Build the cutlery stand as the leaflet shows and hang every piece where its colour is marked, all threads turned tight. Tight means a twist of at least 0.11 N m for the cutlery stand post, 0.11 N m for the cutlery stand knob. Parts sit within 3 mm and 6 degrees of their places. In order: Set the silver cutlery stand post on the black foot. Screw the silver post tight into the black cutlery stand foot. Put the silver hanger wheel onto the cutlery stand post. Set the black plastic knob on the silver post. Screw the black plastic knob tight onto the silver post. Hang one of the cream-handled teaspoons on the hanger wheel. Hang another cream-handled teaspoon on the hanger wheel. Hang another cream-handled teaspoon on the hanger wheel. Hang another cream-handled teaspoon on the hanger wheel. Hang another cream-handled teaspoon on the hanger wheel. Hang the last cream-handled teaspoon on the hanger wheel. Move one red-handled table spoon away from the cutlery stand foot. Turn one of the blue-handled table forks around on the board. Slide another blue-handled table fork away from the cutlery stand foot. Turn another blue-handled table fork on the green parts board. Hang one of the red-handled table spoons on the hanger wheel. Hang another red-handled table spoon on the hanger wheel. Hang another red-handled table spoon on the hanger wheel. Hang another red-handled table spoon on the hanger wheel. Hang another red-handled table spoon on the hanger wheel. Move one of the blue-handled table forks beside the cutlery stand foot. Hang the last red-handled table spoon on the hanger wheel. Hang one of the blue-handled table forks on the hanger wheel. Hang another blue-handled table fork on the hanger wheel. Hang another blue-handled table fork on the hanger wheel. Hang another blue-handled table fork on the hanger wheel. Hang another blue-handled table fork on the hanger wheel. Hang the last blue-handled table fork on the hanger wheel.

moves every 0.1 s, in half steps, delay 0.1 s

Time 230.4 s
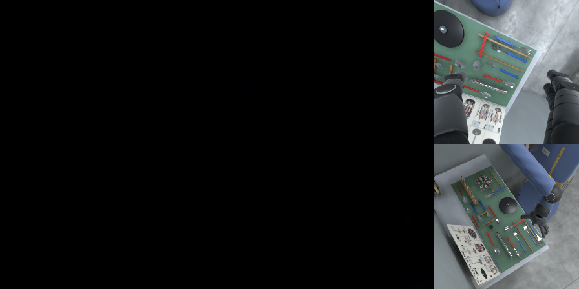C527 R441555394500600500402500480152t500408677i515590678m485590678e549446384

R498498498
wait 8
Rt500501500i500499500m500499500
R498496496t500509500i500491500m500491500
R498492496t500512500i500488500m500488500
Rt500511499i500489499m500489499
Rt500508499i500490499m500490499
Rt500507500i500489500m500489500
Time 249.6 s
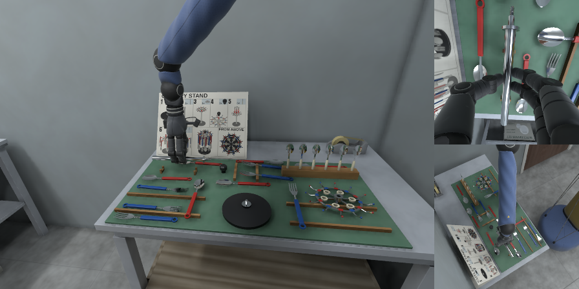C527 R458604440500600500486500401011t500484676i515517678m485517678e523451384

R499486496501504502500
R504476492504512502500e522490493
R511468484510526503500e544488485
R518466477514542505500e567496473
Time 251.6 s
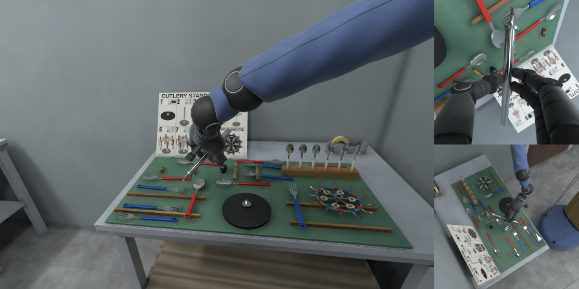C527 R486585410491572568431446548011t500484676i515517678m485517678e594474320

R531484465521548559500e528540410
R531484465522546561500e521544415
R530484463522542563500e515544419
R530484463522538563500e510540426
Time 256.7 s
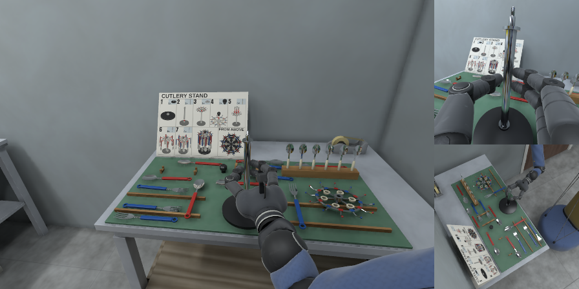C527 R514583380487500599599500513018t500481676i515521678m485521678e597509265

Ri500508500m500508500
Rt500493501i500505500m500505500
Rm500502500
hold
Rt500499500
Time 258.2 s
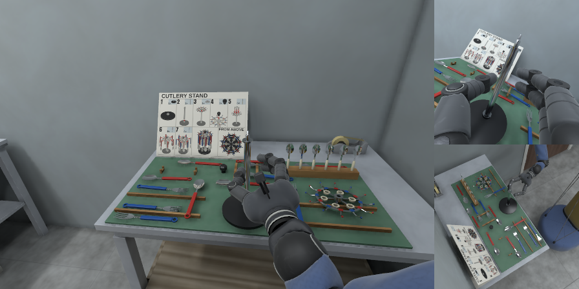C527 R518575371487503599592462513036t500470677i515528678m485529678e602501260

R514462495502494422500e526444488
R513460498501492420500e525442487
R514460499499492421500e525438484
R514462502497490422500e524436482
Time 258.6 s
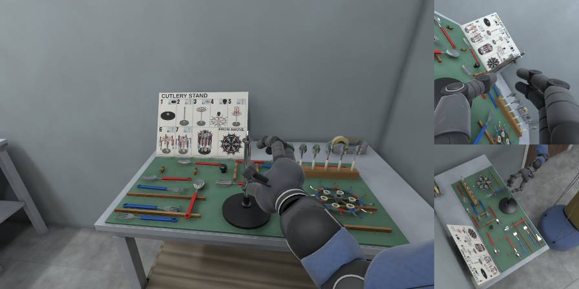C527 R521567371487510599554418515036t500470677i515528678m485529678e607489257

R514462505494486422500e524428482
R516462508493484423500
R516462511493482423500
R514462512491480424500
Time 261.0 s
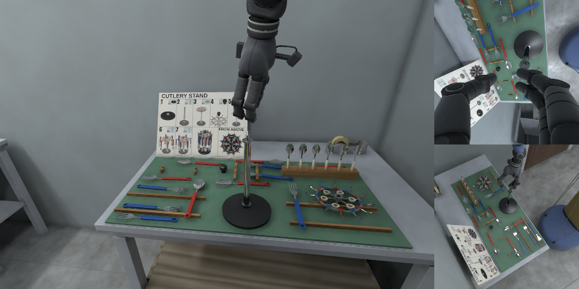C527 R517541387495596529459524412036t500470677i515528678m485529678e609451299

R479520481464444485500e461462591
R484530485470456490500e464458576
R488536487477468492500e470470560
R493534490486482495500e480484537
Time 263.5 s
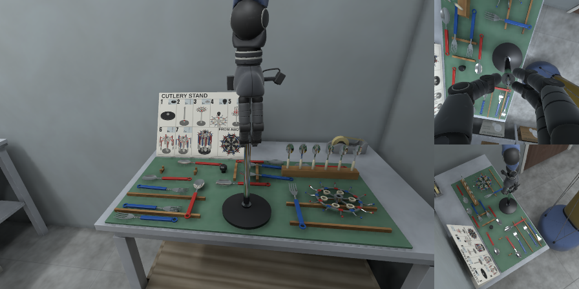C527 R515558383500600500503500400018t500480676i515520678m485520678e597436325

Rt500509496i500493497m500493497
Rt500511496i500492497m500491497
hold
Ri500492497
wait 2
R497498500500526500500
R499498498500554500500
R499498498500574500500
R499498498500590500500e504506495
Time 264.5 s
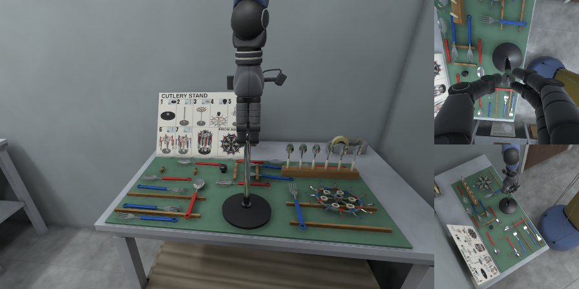C527 R515558383500600500483500401017t500481676i515519677m485520678e597437325

R499496498500596500500
R498496497500594500500
R498498497500594500500
R498498497500594500500e502506496
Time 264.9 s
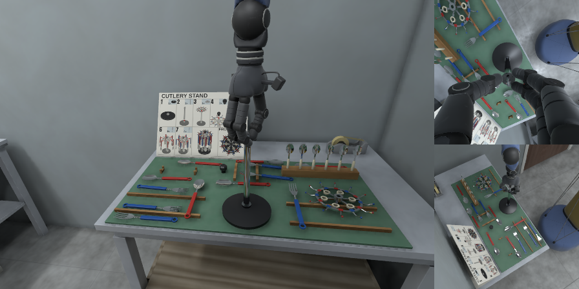C527 R515558382500600500424500435017t500481676i515519677m485520678e598439324

R496498498500596500500
R496498498500596500500
R496498498500596500500
R496498498500594500500e500506497
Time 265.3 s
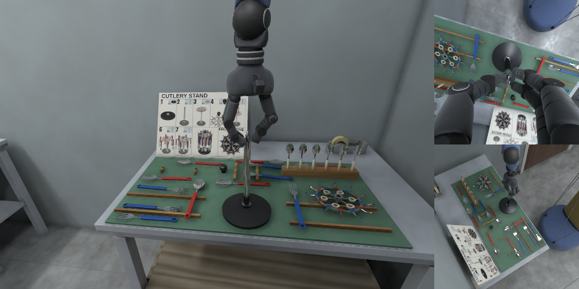C527 R515558382500600500400500501016t500480676i515519677m485520678e598441323

R496498498500596500500
R496498501500596500500
R496498498500596500500
R496498498502596499500e504508492
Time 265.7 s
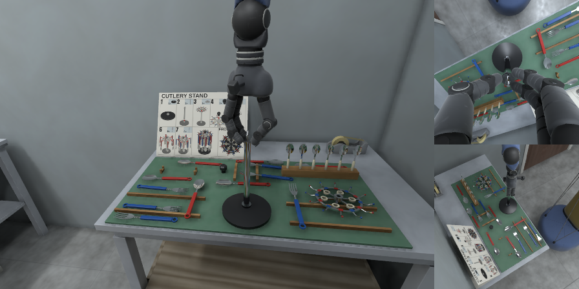C527 R515558382500600500425500567016t500480676i515519677m485519678e598442323

R497498500502596499500
R496498501500594500500t500511496i500494499
R494500499500592500500e502500499
R496498501502578499500e501466504
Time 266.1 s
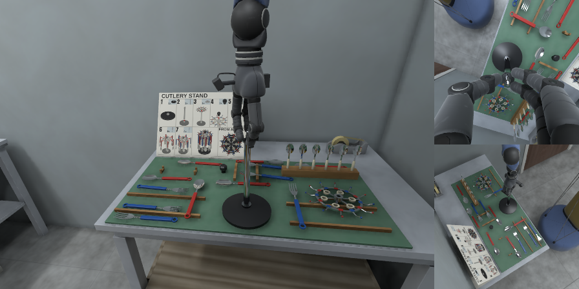C527 R515558381500600500488500599016t500480676i515518677m485518677e598444322

R496498501502560499500e496454511
R498498501500532500500
hold
hold
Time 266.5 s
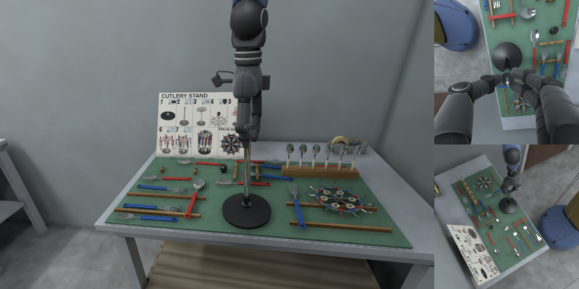C527 R514558381500600500532500595016t500480676i515518678m485518677e597437325

R499498498500500500500
hold
hold
hold
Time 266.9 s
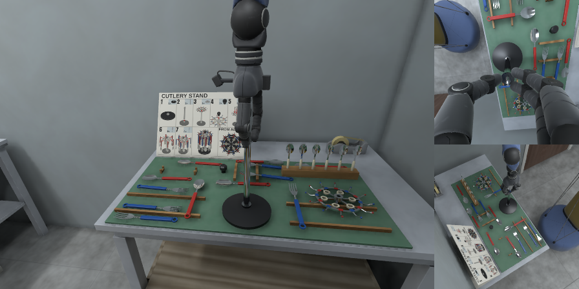C527 R514558381500600499533501594016t500480676i515518678m485518677e597438324

hold
R498496497500500500500
hold
R497498500
hold
Rt500507498i500496499m500497499
Rt500501500i500499500m500499500
Rt500499500i500501500m500501500
Rt500498500i500503500m500502500
Rt500497500i500504500m500504500
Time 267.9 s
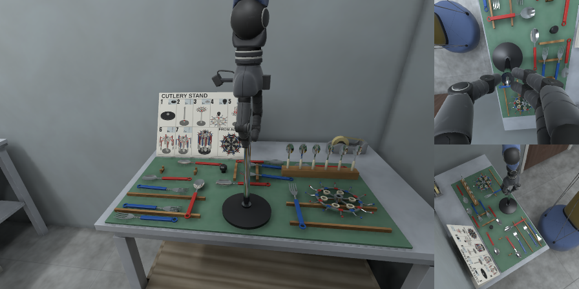C527 R514558381500600499533501594018t500478677i515519678m485519678e597437324

hold
Rt500498499
Ri500502500
Rt500499500
hold
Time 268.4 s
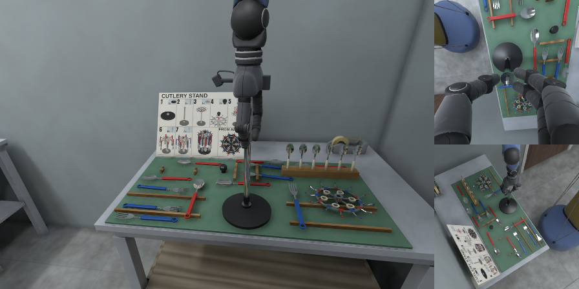C527 R514558381500600499533501594025t500476676i515523678m485523678e597438324

Rm500501500
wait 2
R499498498502472499500
R500500500502442499500
R500500500500424500500e502494499
R499498498500414500500
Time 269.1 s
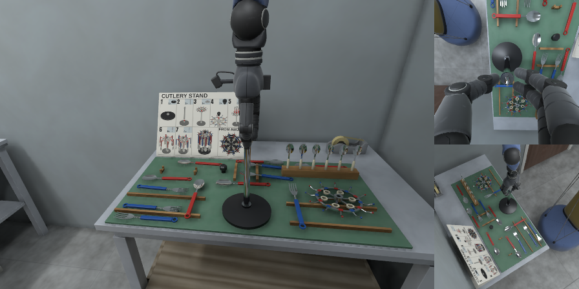C527 R515558382500600500512500599026t500475677i515524678m485524678e597438324

R497496500500408500500
R499496498500404500500
R500498500500404500500e500486500
R500498500500404500500
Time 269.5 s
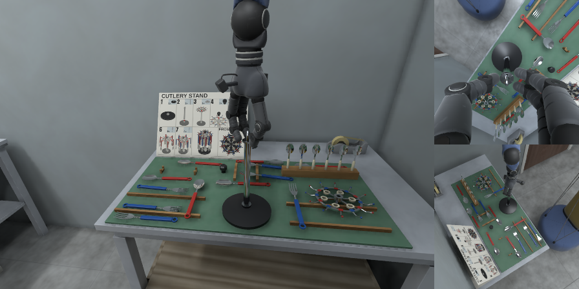C527 R515558382500600500447500585026t500475677i515524678m485524678e597436324

R497496500500404500500
R497498500500404500500e500496497
R498496501500404500500
R499496498500404500500e500492500
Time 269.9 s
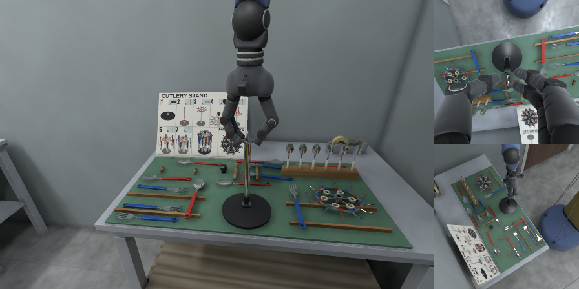C527 R515558382500600500404500527026t500475677i515524678m485524678e597433325

R497494500500404500500
R496500498500404500500
R496500498502404499500e495494504
R497496502502402499500
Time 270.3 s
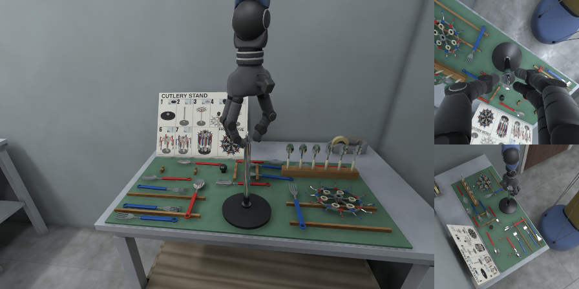C527 R515559382500600500410499457026t500475677i515524678m485524678e596432326

R497496500500404500500
R496496498500404500500e498486501
R496498498500404500500
R494496499500404500500
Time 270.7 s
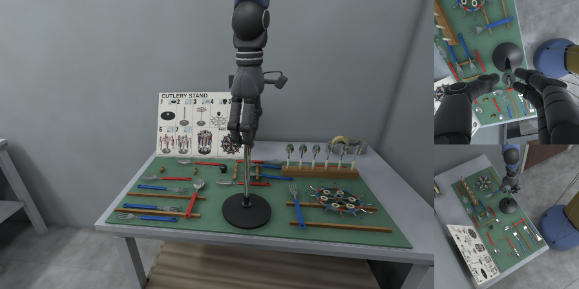C527 R515559383500600500463500407027t500475677i515524678m485524678e595429327

R496496498500404500500
R496496498500404500500e498488501
R496498498500402500500
R496496498500404500500
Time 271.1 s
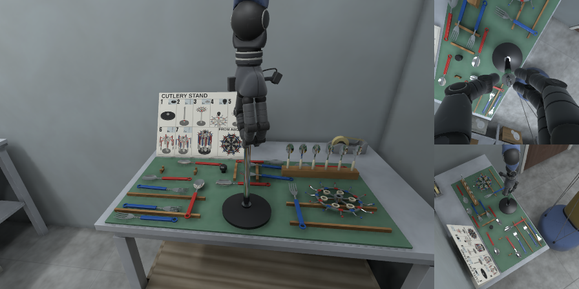C527 R514558383500600500534500406027t500475677i515524678m485524678e595426328

R495498496500404500500e498490501
R495496496502404499500
R498496497502404499500e497486502
R499498496500404500500
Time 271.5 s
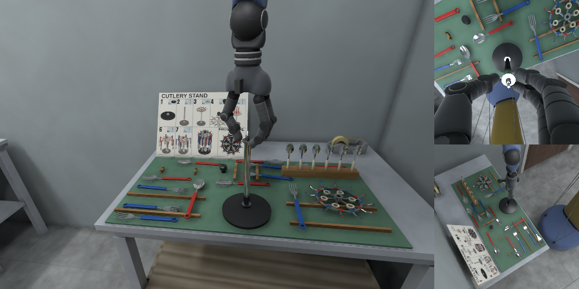C527 R514558383500600500588500452027t500475677i515524678m485524678e593424329

R498498497500404500500
R498498497500402500500e499492498
R498496497500406500500
R498496497499420498500
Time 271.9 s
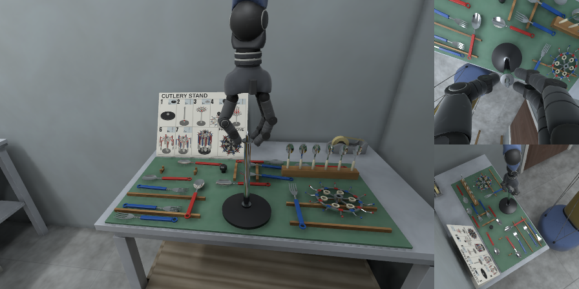C527 R514559382500600500597500524027t500475677i515524678m485524678e593421330

R498496497500436500500t500505500i500495500m500496500e497490502
R497496500500466500500
R499496498500490500500t500502500i500495500m500496500
Rt500499499i500495500m500496500
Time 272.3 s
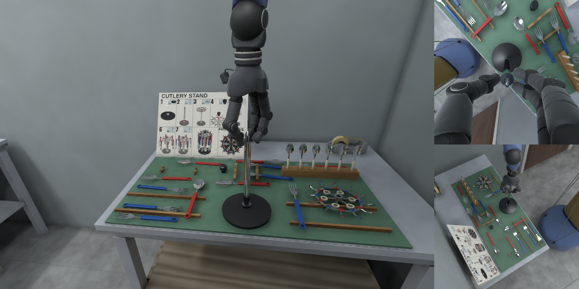C527 R514558382500600500576500565022t500477677i515521678m485522678e592418331

R499498498i500495500m500501500
Ri500495500m500501500
Ri500499500m500499500
Rt500505499i500498499m500496499
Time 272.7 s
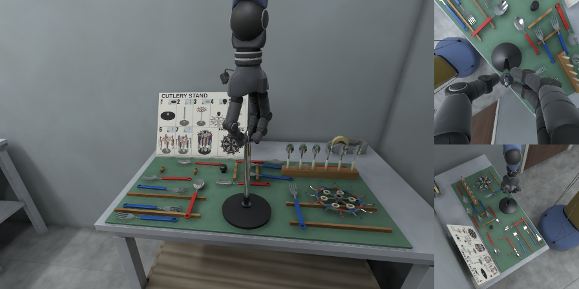C527 R514558382500600500576500565021t500475676i515516679m485521678e592418331

Rt500508498i500496498m500494499
Rt500506498i500497498m500496499
Rt500506498i500496498m500496498
Rt500506498i500495498m500495498
Rt500507498i500494498m500494498
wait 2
R499496498500526500500
R497496500500554500500e512530489
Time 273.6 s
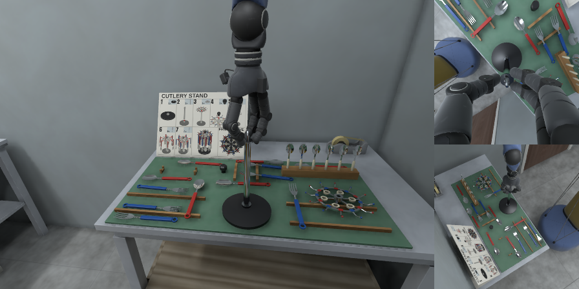C527 R514558382500600500577500563017t500477676i515515678m485519678e592418331

R497496500502570499500t500508497e519548481
R497498500502576499500t500509497i500494498m500493498
R497498500500578500500t500510496i500493497
R496496501500584500500i500492497m500492497e503510498
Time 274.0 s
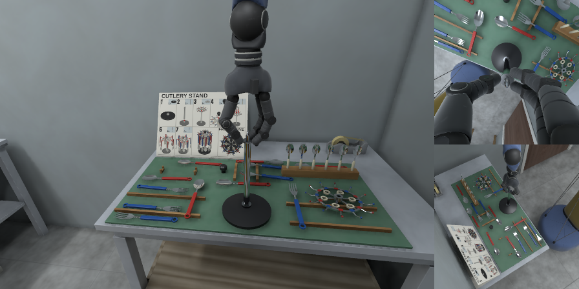C527 R514558382500600500599500516017t500477676i515515678m485518678e594425329

R496496501500592500500t500511496
R497496500502596499500t500510497m500491497
R497498500502596499500e504512495
R497498500500596500500
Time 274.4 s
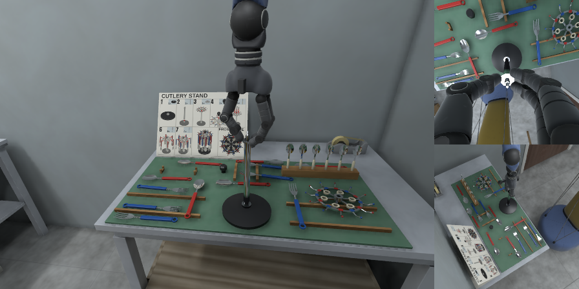C527 R514558382500600500586500449016t500478676i515515677m485519678e595428328

R497496500500596500500
R497498500500596500500e504508495
R497498500502594499500e500496500
R497496500502590499500
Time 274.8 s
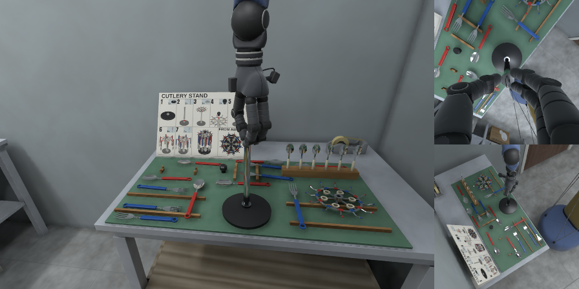C527 R515559383500600500530500405016t500479676i515515678m485519678e595429327

R497498500500590500500e504508492
R498498501500592500500
R498496501500594500500
R497498500500596500500e505510494
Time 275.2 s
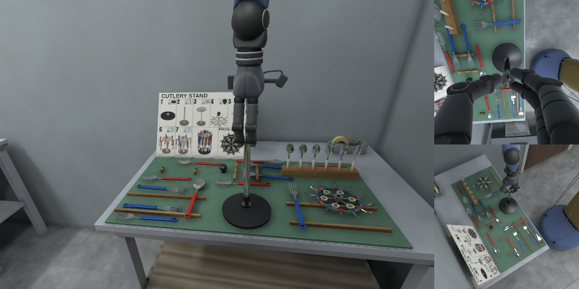C527 R515558383500600500462500407016t500479676i515516678m485519678e596430327

R497498500502596499500
R497498500502598499500
R498500497500596500500e507514490
R499498498500596500500
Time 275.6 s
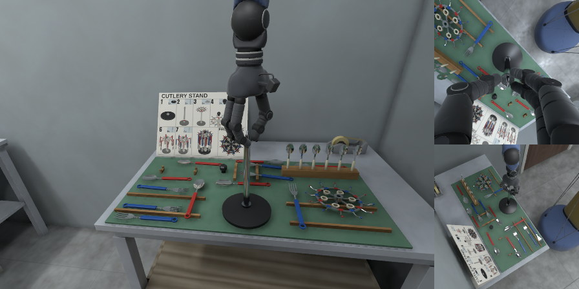C527 R515558382500600500410500456016t500479676i515516678m485519678e596433326

R499498498502596499500
R499498498502598499500
R497498500500598500500
R497498500500596500500
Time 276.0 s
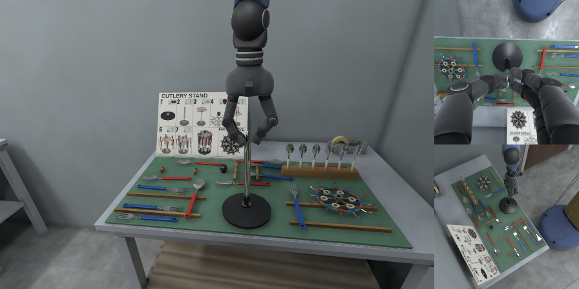C527 R515558382500600500404500527016t500479676i515516678m485519678e597436325

R497498500502594499500
R497498500502594499500e503494498
R499498498500596500500
R497498500500598500500e504504495
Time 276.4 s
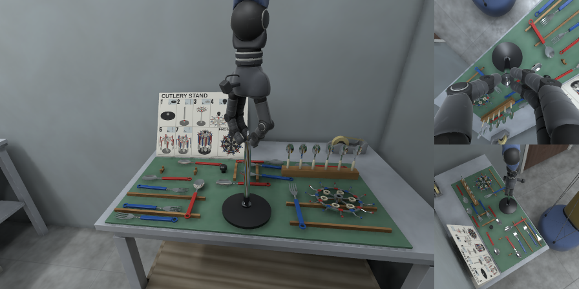C527 R515558382500600500445500584016t500479676i515515678m485519678e597437325

R496500498502598499500
R497498500502590499500
R499498498502578499500
R499498498500556500500e504502495
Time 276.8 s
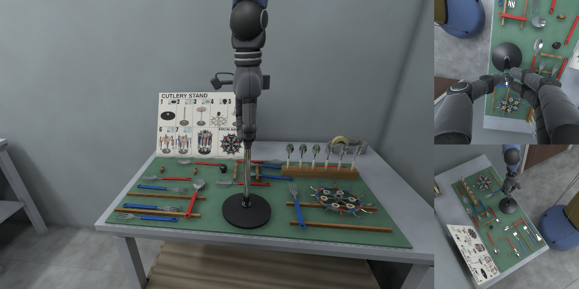C527 R514558382500600500512500599016t500478676i515515677m485518678e597439324

R499498498500526500500
R500498497
hold
hold
R499496498500500500500
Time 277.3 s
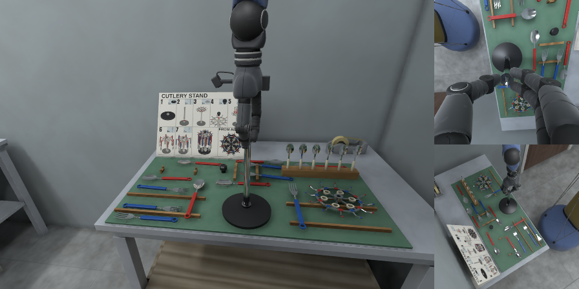C527 R514559382500600500530500595016t500478676i515515677m485518678e597439324

hold
R499498498
hold
Rt500506498i500495499m500494498
Rt500501500i500499500m500498500
Rt500499500i500501500m500501500
Rt500498500i500502500m500502500
Rt500497500i500504500m500504500
hold
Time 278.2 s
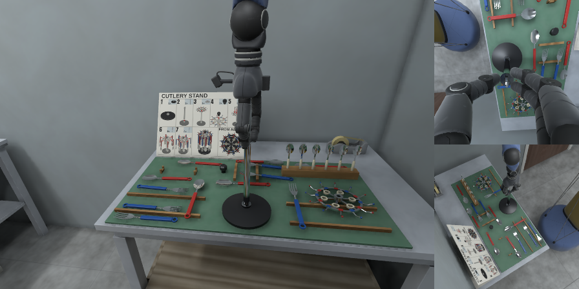C527 R514558382500600499530501595019t500476677i515516678m485520678e597439324

hold
Rt500501500
R496496498502492499500
R498496497502466499500
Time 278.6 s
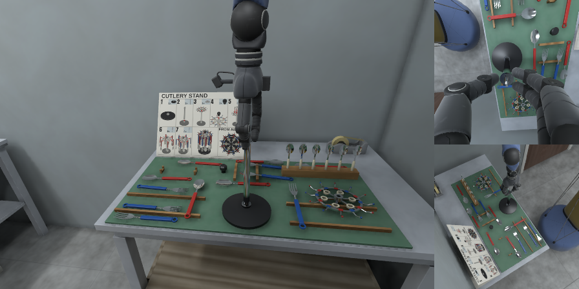C527 R514559382500600500530501595025t500474677i515519678m485523678e597439324

R500498497500440500500i500504500m500501500
R502498499500422500500e504494495
R500498500500410500500
R497496500500404500500i500502500
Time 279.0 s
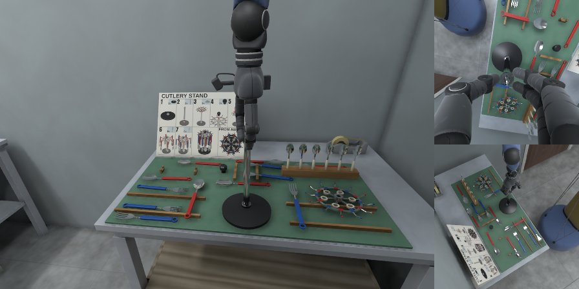C527 R515559382500600500490500600025t500475677i515522678m485523678e598438324

R499498498500404500500e502492496
R499498498500404500500
R499496498500404500500t500499500
R499496498499404498500e500490503
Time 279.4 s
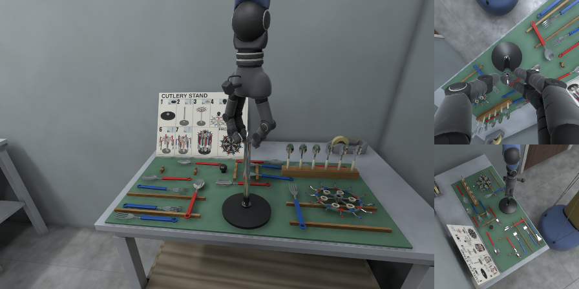C527 R515559382500600500426499568026t500475677i515524678m485524678e598437324

R498498501499404498500
R497498502500404500500e500492500
R496500498500404500500
R497494500500406500500e498488501
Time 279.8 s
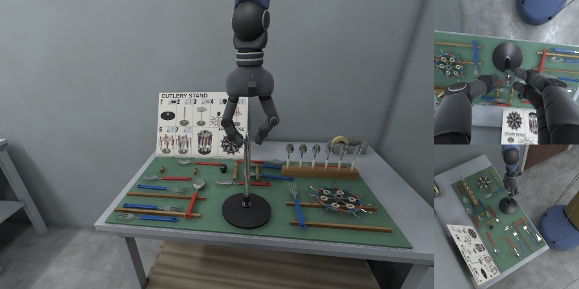C527 R515559382500600500400500502027t500474677i515524678m485524678e597434325

R497494500500406500500
R497498500500404500500
R496498498500404500500e498492501
R496496498500404500500
